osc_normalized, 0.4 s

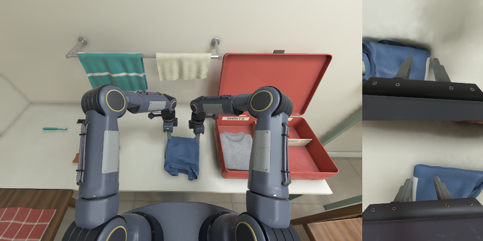R 533 -85 66, -8 0 -100, -99 -13 8, 48. L 541 63 71, -8 0 -100, 100 -5 -8, 44. Base. Head 0 50. Camera 51 0 775, 64 0 -77, 0 -100 0

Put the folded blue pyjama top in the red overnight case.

[0.016, -0.022, -0.037, -0.010, 0.002, -0.148, 0.18, 0.003, -0.018, -0.061, 0.000, 0.008, 0.000, 0.20, 0.000, 0.000, 0.000, 0.000, 0.000]
